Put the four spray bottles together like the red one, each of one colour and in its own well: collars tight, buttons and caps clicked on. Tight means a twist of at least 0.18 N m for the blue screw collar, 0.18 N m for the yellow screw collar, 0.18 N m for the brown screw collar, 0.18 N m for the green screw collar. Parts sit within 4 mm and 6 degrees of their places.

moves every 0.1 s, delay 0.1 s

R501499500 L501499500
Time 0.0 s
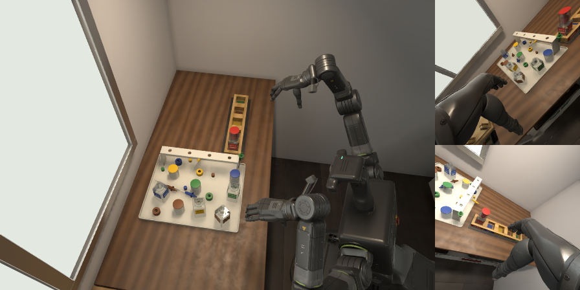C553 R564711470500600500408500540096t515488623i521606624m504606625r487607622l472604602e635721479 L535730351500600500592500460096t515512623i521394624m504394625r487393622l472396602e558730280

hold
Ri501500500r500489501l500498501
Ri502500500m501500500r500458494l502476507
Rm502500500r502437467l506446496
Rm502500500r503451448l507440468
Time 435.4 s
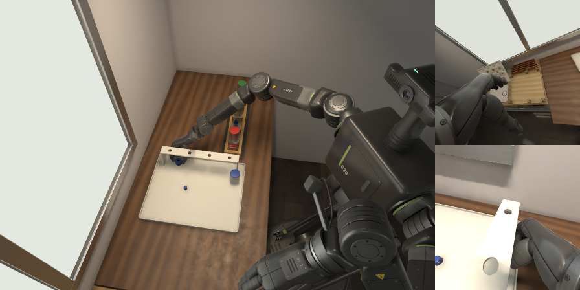C553 R447785446488587451403500524018t515524625i515571625m506543574r490540565l479539560e540701481 L520650284501600500596500529096t515512623i521394624m504394625r487393622l472396602e586657257

Rt500502500i500498500e498497499
R501498499500501500500t500506499i501494499m500500499l500500499
Rt500513497i501488497m500500497r500501498l501500497
Rt501517495i502483495r500500497
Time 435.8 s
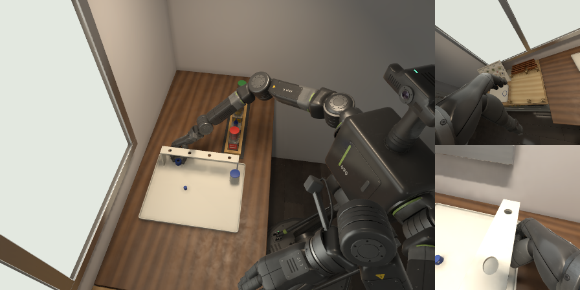C553 R447784446488587451403500524015t515526625i516569626m506543573r490540565l478539559e539700481 L520650284501600500596500529096t515512623i521394624m504394625r487393622l472396602e586657257

R501499500m500500497r500500497l501501497
Rt501517495i502482495m500500497r500500497
Rm500500497r500500497l500500498
Rm500500497r500500497l500500498
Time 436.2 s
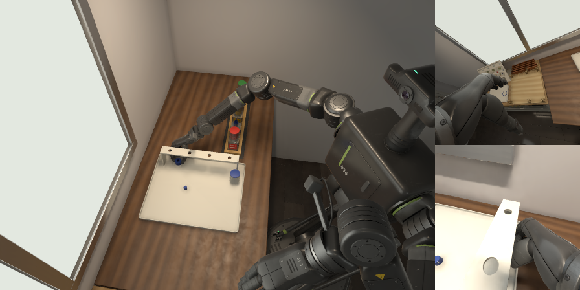C553 R447784446488587451403500524014t515527624i515568625m506543569r490540561l479540555e539700481 L520650284501600500596500529096t515512623i521394624m504394625r487393622l472396602e586657257

hold
R502498499m500500497r500501497l500501498
hold
Rm500500497l500501498
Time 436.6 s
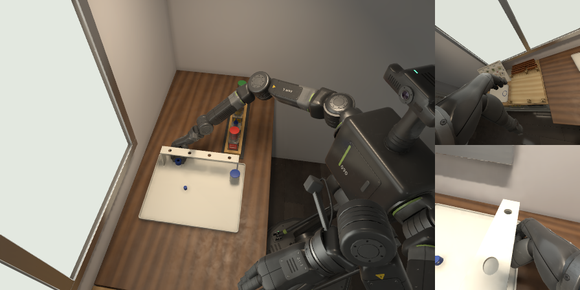C553 R447784446488587451403500524014t515527624i515568625m506543566r490540558l479541553e539700481 L520650284501600500596500529096t515512623i521394624m504394625r487393622l472396602e586657257

hold
Rm500501498r500501499l500501499
hold
R501497500
R502495501m500501500r499501499
R504491505
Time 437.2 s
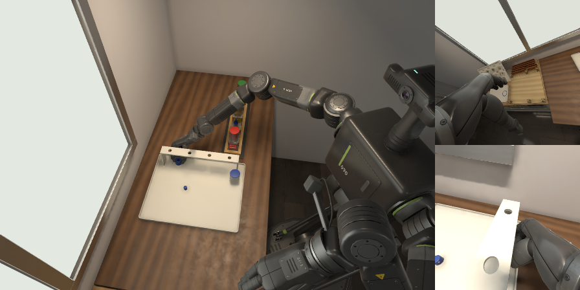C553 R447784446488587451403500524014t515527624i515568625m506544563r490542556l478542551e539699481 L520650284501600500596500529096t515512623i521394624m504394625r487393622l472396602e586657257

R505487509
R507484513
R509481515
R510479516
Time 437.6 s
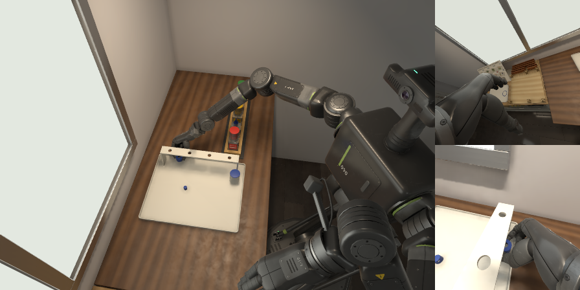C553 R449779451488587452403500524015t515527624i515568625m506545563r490542556l478542551e543696486 L520650284501600500596500529096t515512623i521394624m504394625r487393622l472396602e586657257

R509478516
R511477514500499500500
R515474511500498500500
R523471508500496500500
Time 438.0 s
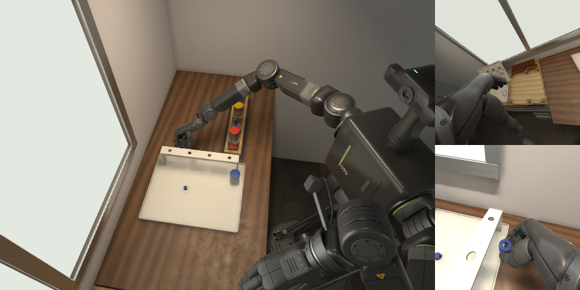C553 R453771457488587452403500523015t515527624i515568625m506545563r490542556l478542551e550691493 L520650284501600500596500529096t515512623i521394624m504394625r487393622l472396602e586657257

R533470506500493500500
R541470507499491500500
R546472508499489500500
R550473510499488500500
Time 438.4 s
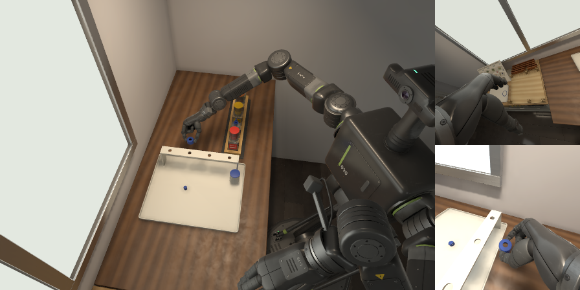C553 R467759461493587450401499514014t515527624i515568625m506545563r490542556l478542551e565685502 L520650285501600500596500529096t515512623i521394624m504394625r487393622l472396602e586657257

R551475512499487500500
R550476514499486500500
R549477516499485500500e543494511
R547478519499484500500e541498507
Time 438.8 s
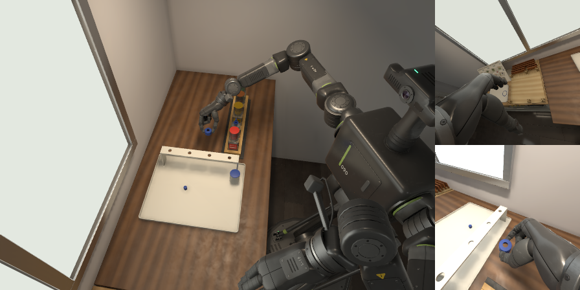C553 R487749467501586450400499495014t515527624i515568625m506545563r490542556l478542551e584680508 L520650285501600500596500529096t515512623i521394624m504394625r487393622l472396602e586657257

R547479523499483500500
R544484527499482500500
R539490529499481500500
R531501527499483499500
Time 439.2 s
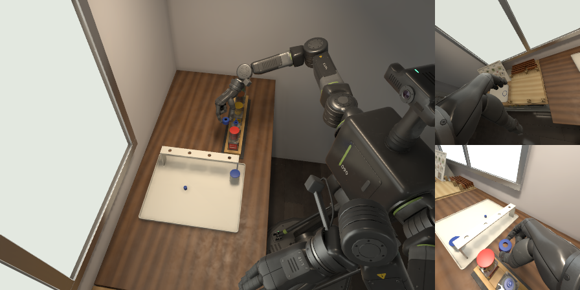C553 R506742477512586451404498472014t515527624i515568625m506545563r490542556l478542551e598681510 L520650285500600500596500529096t515512623i521394624m504394625r487393622l472396602e586657257

R522513523499487499500
R513518515499491499500
R506515506500495500500
R502509501
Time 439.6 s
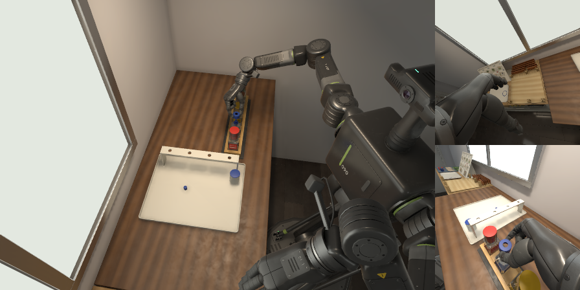C553 R515747486521585452410498456014t515527624i515568625m506545563r490542556l478542551e597682510 L520650285500600500596500529096t515512623i521394624m504394625r487393622l472396602e586657257

hold
hold
hold
hold
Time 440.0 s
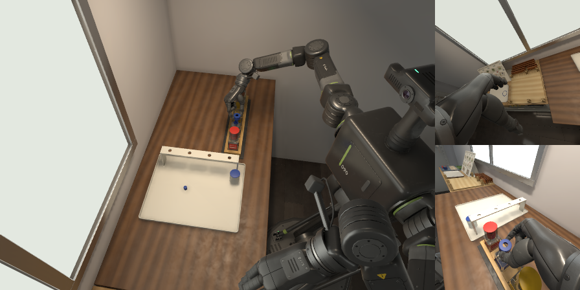C553 R515749486521586453410498456014t515527624i515568625m506545563r490542556l478542551e596682510 L520650285500600500596500529096t515512623i521394624m504394625r487393622l472396602e586657257

hold
hold
R499500499
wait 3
R500500499
R499501499
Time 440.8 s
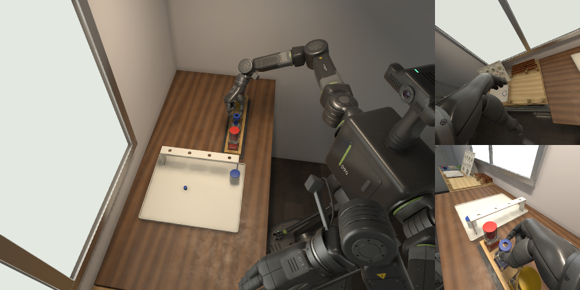C553 R515749486521586453410498456014t515527624i515568625m506545563r490542556l478542551e596682510 L520650285500600500596500529096t515512623i521394624m504394625r487393622l472396602e586657257

R499503499
R499504498
R499505498
R500505499
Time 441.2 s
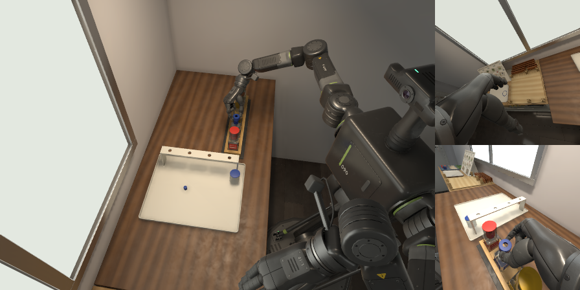C553 R514751486521586453410498456014t515527624i515568625m506545563r490542556l478542551e595683510 L520650285500600500596500529096t515512623i521394624m504394625r487393622l472396602e586657257

R500505500
R500504500
R500504499
R500505499
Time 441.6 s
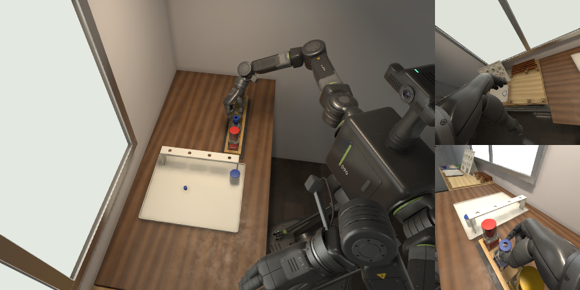C553 R514753486521586453410498456014t515527624i515568625m506545563r490542556l478542551e594683509 L520650285500600500596500529096t515512623i521394624m504394625r487393622l472396602e586657257

R500505499
R500505499t500517495r500501500
R501505499
R500505499
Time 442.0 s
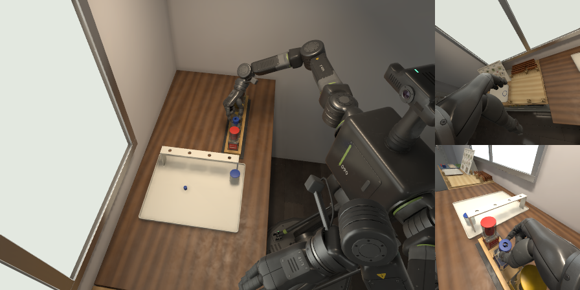C553 R514756486521586453410498456014t515527624i515568625m506545563r490543556l478542551e593683509 L520650285500600500596500529096t515512623i521394624m504394625r487393622l472396602e586657257

R500504499
R500498499
R501498499
hold
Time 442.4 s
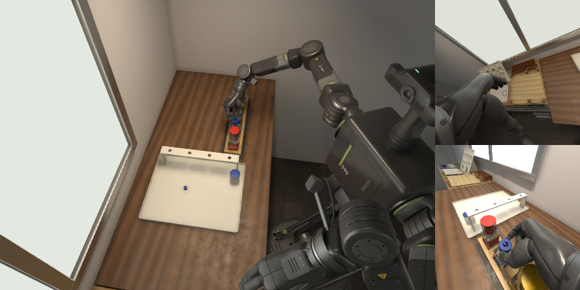C553 R514756486521586453410498456014t515527624i515568625m506545563r490543556l478542551e592683509 L520650285500600500596500529096t515512623i521394624m504394625r487393622l472396602e586657257

hold
hold
hold
R500499499500501500500
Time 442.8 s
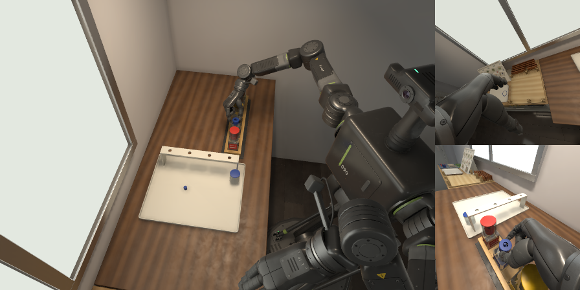C553 R514756486521586453410498456014t515527624i515568625m506545563r490543556l478542551e593683509 L520650285500600500596500529096t515512623i521394624m504394625r487393622l472396602e586657257

R500499499500505500500
R501499499500509500500
hold
R501500498500499500500
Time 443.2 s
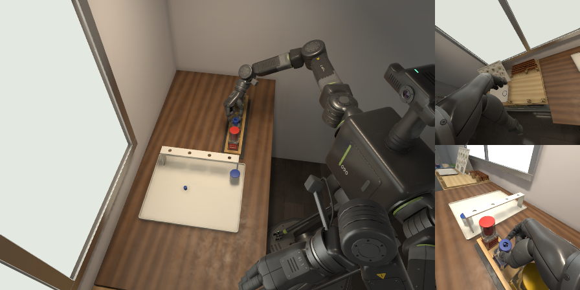C553 R514756486518585451407498463014t515527624i515568625m506545563r490543556l478542551e596683510 L520650285500600500596500529096t515512623i521394624m504394625r487393622l472396602e586657257

R500500498500491500500
R499500499500487500500
R498501500500488500500
R498501500500493500500
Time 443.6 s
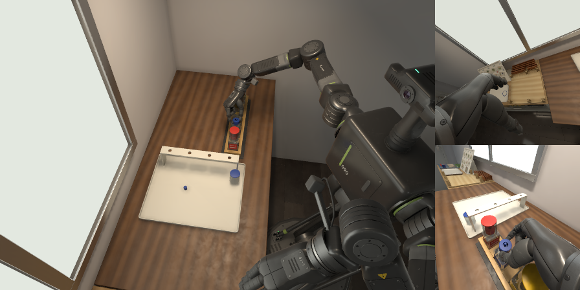C553 R515757486524585454412498452014t515527624i515568625m506545563r490543556l478542551e590683509 L520650285500600500596500529096t515512623i521394624m504394625r487393622l472396602e586657257

R499500499500501500500
R501500499500508500500
R501501499501512500500
R502501498501513500500
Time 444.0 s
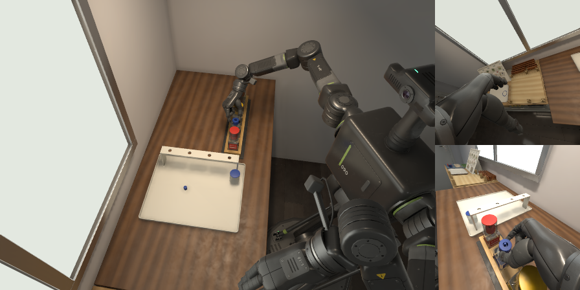C553 R514757486522585453411498455014t516527624i515568625m506545563r490543556l478542551e592683509 L520650285500600500596500529096t515512623i521394624m504394625r487393622l472396602e586657257

R502502498
R502502499500500500500
R500503499500492500500
R500503499500487500500t498516496i503482495
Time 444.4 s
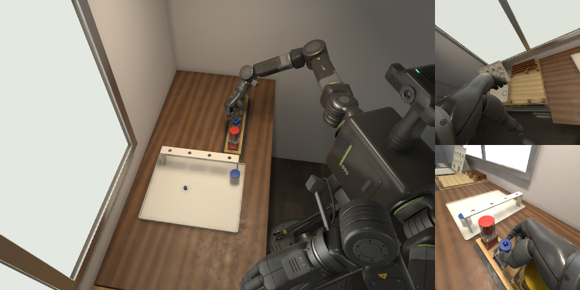C553 R515757486519586452408498460014t516527624i515568625m506545563r490543556l478542551e593683509 L521650285500600500596500529096t515512623i521394624m504394625r487393622l472396602e586657257

R499503499500488500500
R500504499500493500500
R501499499500501500500
R501498499
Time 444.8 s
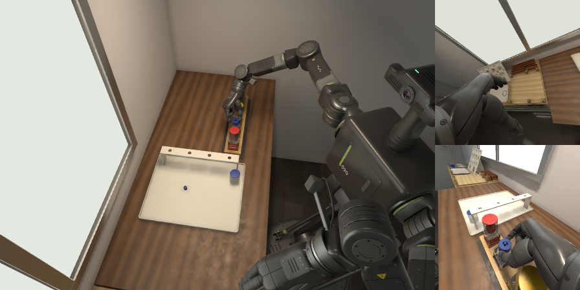C553 R514757486525585454414498449014t517527624i515568625m506545563r490543556l478542551e589683509 L520650285500600500596500529096t515512623i521394624m504394625r487393622l472396602e586657257

hold
hold
hold
hold
R500498499
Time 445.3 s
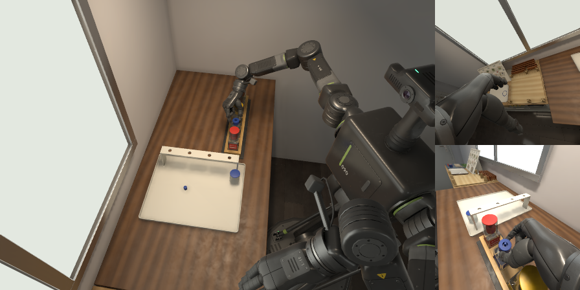C553 R514757486524585454413498451014t516527624i515568625m506545563r490543556l478542551e590683509 L520650285500600500596500529096t515512623i521394624m504394625r487393622l472396602e586657257

R500495499
R501491499
R501487500
R501485499
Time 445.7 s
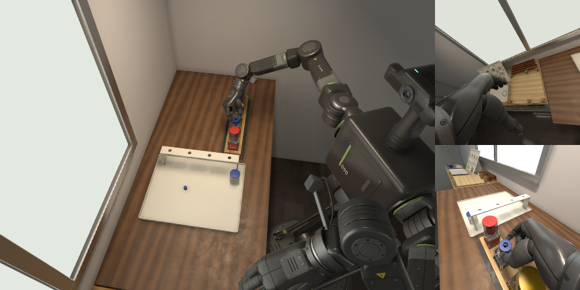C553 R514754486524585454413498451015t512526624i515567625m506545563r490543556l478542551e591683509 L520650285500600500596500529096t515512623i521394624m504394625r487393622l472396602e586657257

R500485498
R500489499t503517495
R500492499
R500496499
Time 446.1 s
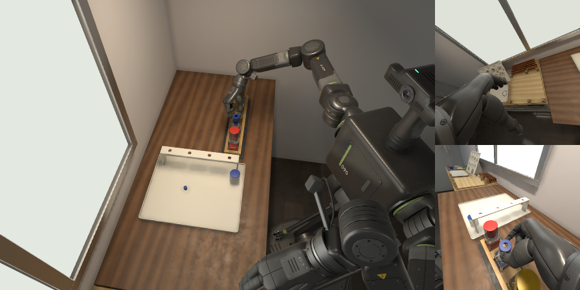C553 R514750486524585454413498451015t513526624i515567625m506545563r490543556l478542551e593682509 L520650285500600500596500529096t515512623i521394624m504394625r487393622l472396602e586657257

hold
hold
hold
R501501499501500499500
R501503499
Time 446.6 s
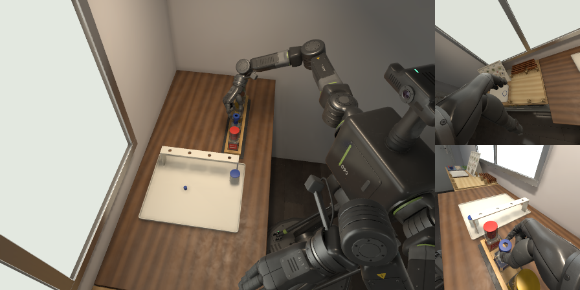C553 R514750486524585454413499451015t514526624i515567625m506545563r490543556l478542551e593682509 L520650285500600500596500529096t515512623i521394624m504394625r487393622l472396602e586657257

R500504499
R500504499501500500500
R500504499
R501504499
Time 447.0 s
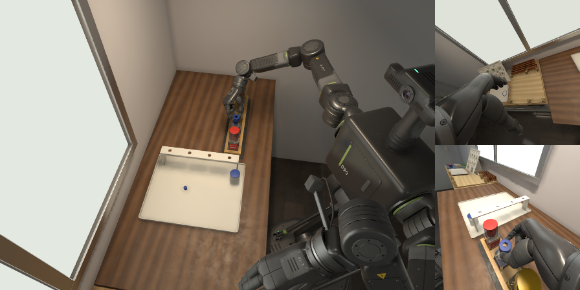C553 R514752486525586455413500451015t514526624i515567625m506545563r490543556l478542551e592682509 L520650285500600500596500529096t515512623i521394624m504394625r487393622l472396602e586657257

R501504499
R500504499
R500505499
R500505499t503518495
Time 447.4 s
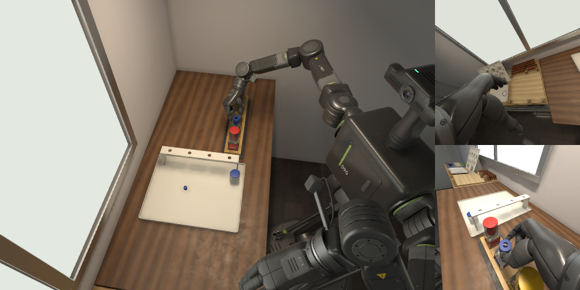C553 R515754486525586455413500451015t514526624i515567625m506545563r490543556l478542551e591683509 L520650285500600500596500529096t515512623i521394624m504394625r487393622l472396602e586657257

R500504499
R500504499
R500504499
R500504499
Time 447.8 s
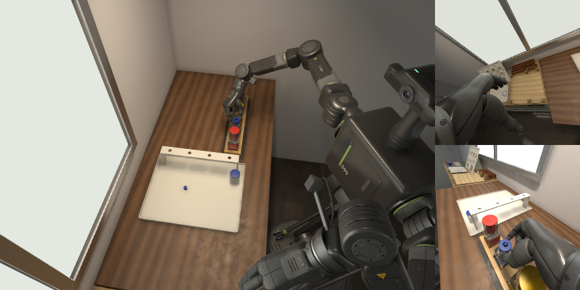C553 R514756486525586455413499451015t515526624i515567625m506545563r490543556l478542551e590683509 L520650285500600500596500529096t515512623i521394624m504394625r487393622l472396602e586657257

R500499499
hold
hold
hold
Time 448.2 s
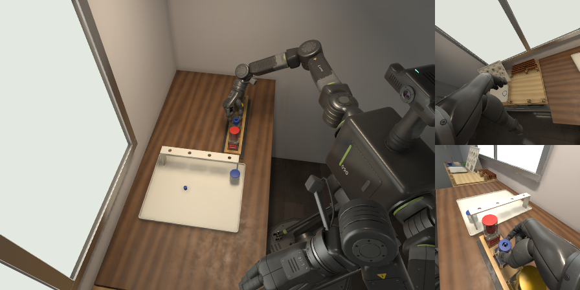C553 R514756486525586455413499451015t516526624i515567625m506545563r490543556l478542551e590683509 L520650285500600500596500529096t515512623i521394624m504394625r487393622l472396602e586657257

hold
hold
hold
R501499499500504500500
R501499499500509500500
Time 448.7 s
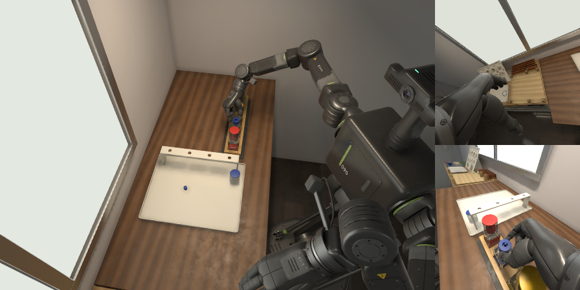C553 R514756486524586455412499453015t515526624i515567625m506545563r490543556l478542551e591683509 L520650285500600500596500529096t515512623i521394624m504394625r487393622l472396602e586657257

R501500498
R501500498500501500500
R501500499500494500500
R500500500500488500500
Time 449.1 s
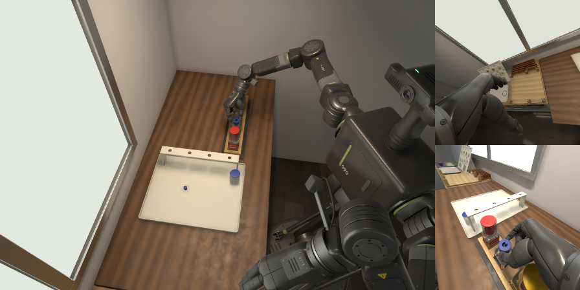C553 R515756486523586454411499455015t515526624i515567625m506545563r490543556l478542551e592683509 L521650285500600500596500529096t515512623i521394624m504394625r487393622l472396602e586657257

R499500500500487500500
R498501499500491500500
R499501499501499500500
R500501499501507500500
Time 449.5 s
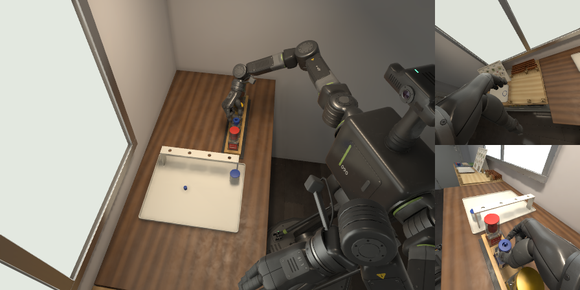C553 R514757486528586457417499445015t515526624i515567625m506545563r490543556l478542551e587683509 L520650285501600500596500529096t515512623i521394624m504394625r487393622l472396602e586657257

R501499499500512500500
R502499498500513500500
R502499498500508500500
R501500499500501500500
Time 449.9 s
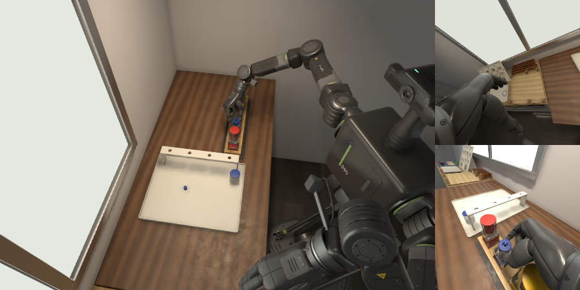C553 R515757485521586453409500458015t515526624i515567625m506545563r490543556l478542551e593682509 L521650285500600500596500529096t515512623i521394624m504394625r487393622l472396602e586657257

R500501500500493500500
R499501500500488500500
R499500499500488500500
R499500499500491500500
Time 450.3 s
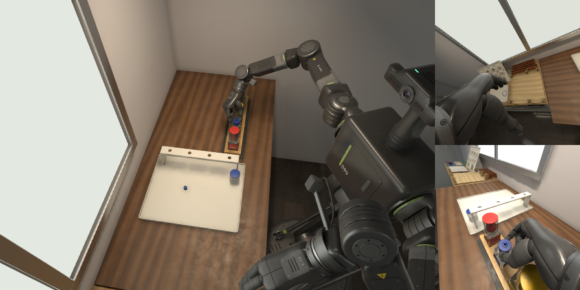C553 R515758486527586456415499447015t515526624i515567625m506545563r490543556l478542551e588683509 L520650285500600500596500529096t515512623i521394624m504394625r487393622l472396602e586657257

R500500499500499500500
R500501499500507500500
R501501499500508500500
hold
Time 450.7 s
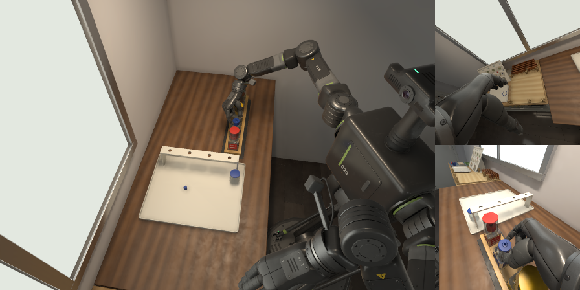C553 R514758486525586455413499450015t516526624i515567625m506545563r490543556l478542551e589683509 L521650284500600500596500529096t515512623i521394624m504394625r487393622l472396602e586657257

hold
hold
R499499499
R500499499
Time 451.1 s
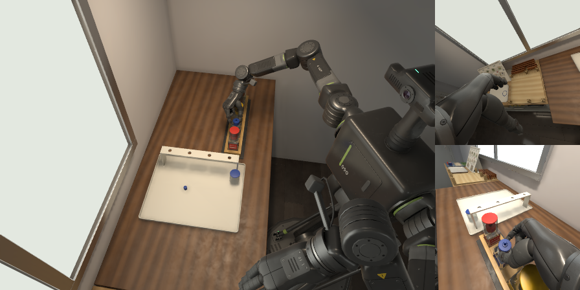C553 R514758486525586455413499451015t516526624i515567625m506545563r490543556l478542551e589683509 L520650285500600500596500529096t515512623i521394624m504394625r487393622l472396602e586657257

hold
hold
hold
R500499499
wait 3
R500500499t500511498i501490498
R501501499t500502500i500498500
Rt500499500i500501500
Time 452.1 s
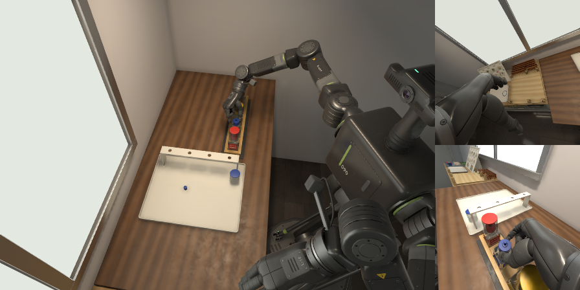C553 R514758486525586455413499451015t515526625i515567625m506545563r490543556l478542551e589683509 L520650285500600500596500529096t515512623i521394624m504394625r487393622l472396602e586657257

Rt500499500i500502500
Rt500499500i500502500
Rt500498500i500502500
R500495498t500494500i500505500m500499503r500499502l500499502
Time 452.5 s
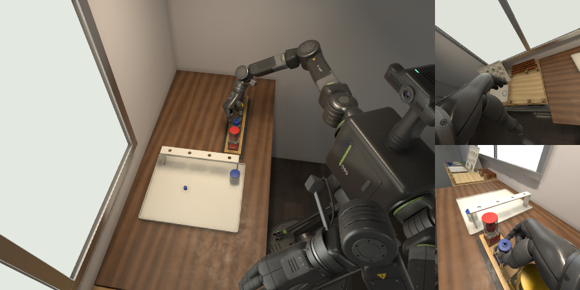C553 R515759486525586455413499451019t516523625i515570625m506545563r490543556l478542551e589683509 L520650285500600500596500529096t515512623i521394624m504394625r487393622l472396602e586657257

R500490498t499496500i500504500m500499506r500497504
R500480499m500500506r500498506l501498505
R500471499m500500506r500499504l500499504
R501463499m500499505l500500503
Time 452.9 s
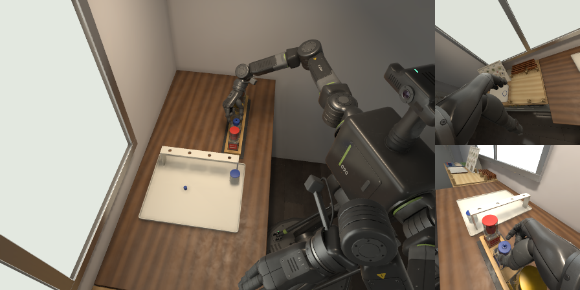C553 R514753486525586455413499451025t515519625i515574625m506544569r490540561l478540555e592682509 L520650285500600500596500529096t515512623i521394624m504394625r487393622l472396602e586657257

R501460499m500500502r500500502l500500502
R500467499m500500502r500500502
R500477499m500500502r500500502l501500501
R500488499r500500502l501500501
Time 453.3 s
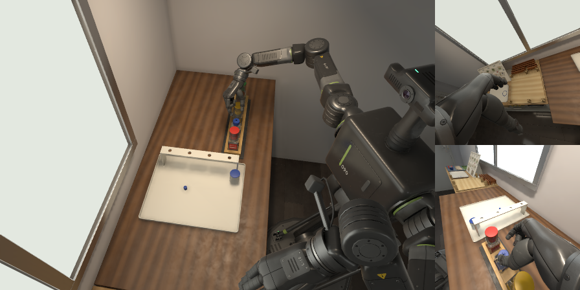C553 R515739486524586455413499451025t515519625i515574625m506544573r490540564l478540558e596680510 L521650284500600500596500529096t515512623i521394624m504394625r487393622l472396602e586657257

Rr500500502
Rl500499501
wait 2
Rt500497500i501505501m500500504
Rt500487501i501515502m499505523
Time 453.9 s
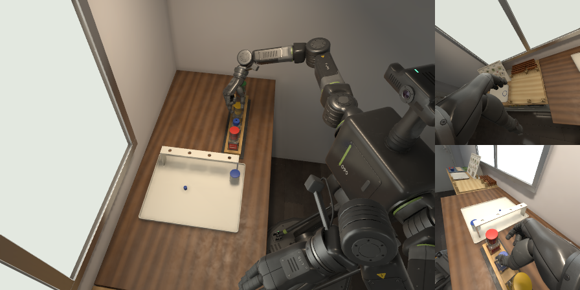C553 R515738486525586455413499451025t515519625i515575625m506543574r490540566l478539559e596680510 L520650285500600500596500529096t515512623i521394624m504394625r487393622l472396602e586657257

Rt500477500i504521501m498528544
Rt500475498i508524497m500552542
Rt500482497m501554524
Rm502532505
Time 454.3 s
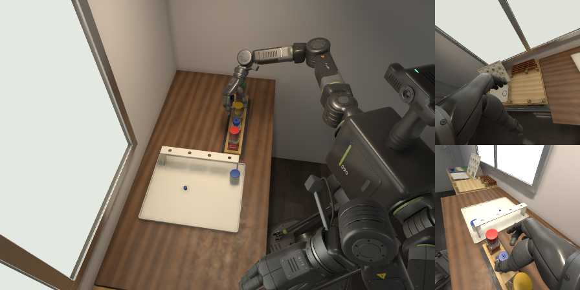C553 R515738486525586455413499451082t515494624i521601625m505582624r490540566l478539559e596680510 L520650285500600500596500529096t515512623i521394624m504394625r487393622l472396602e586657257

Rm501515500
hold
hold
hold
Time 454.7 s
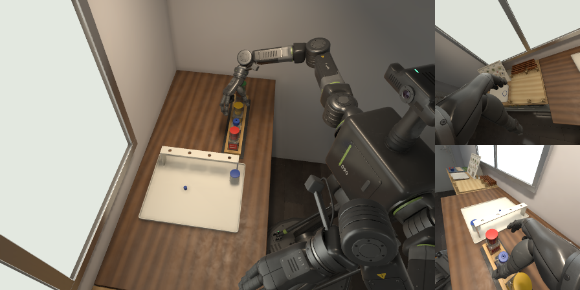C553 R515738486525586455413499451096t515488623i524605624m506606625r490540566l478539559e596680510 L520650285500600500596500529096t515512623i521394624m504394625r487393622l472396602e586657257

R500499499502500501500t500508502i500493502m500497500
R500500498505499502500t500514502i500487502m500491500
R501503497508498504500t500516501i500485501m500488500
R501506497511497506500t500511500i500489500m500488500
R502510497513497508500t500509500i500490500m500488500
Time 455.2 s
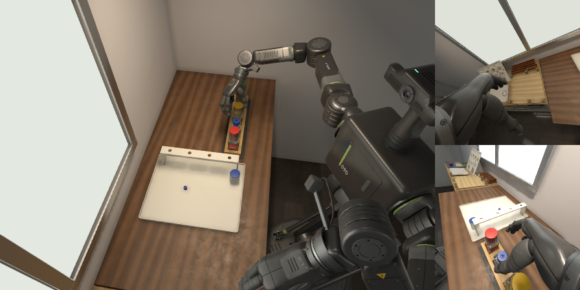C553 R515739486522590463414500449074t515504625i524590626m506595625r490540566l478539559e599680510 L520650285500600500596500529096t515512623i521394624m504394625r487393622l472396602e586657257

R502512496514497509500t500511500i500489500m500488500
R502514496514497509500t500505500i500490500m500488500
R501515496514496509500t500503500i500496500m500495500
R501515497513496509500t500502500i500497500m500495500
